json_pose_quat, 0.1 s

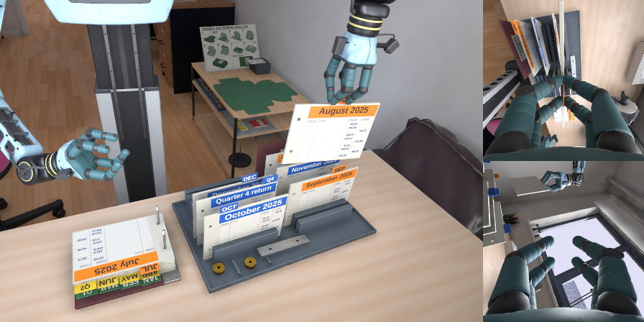R 478 -10 1012, 41 81 41, -6 -43 90, 25, tips 19 -21 131, 19 21 131, -19 21 131, -19 -21 131. L 513 460 1122, 1 -8 -100, 100 4 1, 0, tips 19 5 129, 19 -6 130, -19 -6 130, -19 6 130. Base. Camera 1111 73 1438, -77 23 -59, 25 97 6
{"right": {"position": [0.478, -0.010, 1.012], "rotation": [0.137, 0.165, 0.518, 0.828], "gripper": 0.025, "thumb": [0.019, -0.021, 0.131], "index": [0.019, 0.021, 0.131], "middle": [-0.019, 0.021, 0.131], "ring": [-0.019, -0.021, 0.131]}, "left": {"position": [0.513, 0.460, 1.122], "rotation": [0.032, 0.693, 0.720, -0.027], "gripper": 0.000, "thumb": [0.019, 0.005, 0.129], "index": [0.019, -0.006, 0.130], "middle": [-0.019, -0.006, 0.130], "ring": [-0.019, 0.006, 0.130]}, "base": [0.000, 0.000, 0.000]}

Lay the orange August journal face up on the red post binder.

{"right": {"position": [0.486, 0.009, 1.046], "rotation": [0.043, 0.094, 0.490, 0.865], "gripper": 0.026}, "left": {"position": [0.502, 0.387, 1.130], "rotation": [0.131, 0.813, 0.560, -0.091], "thumb": [0.019, -0.018, 0.115], "index": [0.019, 0.028, 0.103], "middle": [-0.019, 0.028, 0.104], "ring": [-0.019, -0.027, 0.105]}}
